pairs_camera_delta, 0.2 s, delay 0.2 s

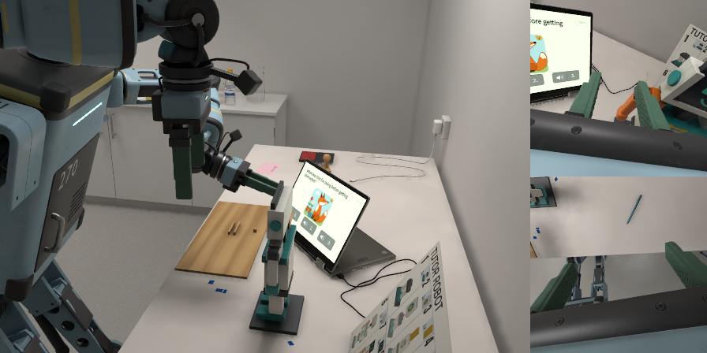R -103 -6 699, -1 92 39, -2 39 -92, 110. L 17 28 1221, 92 39 0, -10 23 -97, 44. Base. Camera 757, 1 -92 -39

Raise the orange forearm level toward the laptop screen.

R: position x=+0 y=+0 z=+0 | L: position x=-15 y=+77 z=-5 rotation rx=+7.9 ry=+7.6 rz=-9.1 | base forward=+0 left=+0 turn_left=+0.0
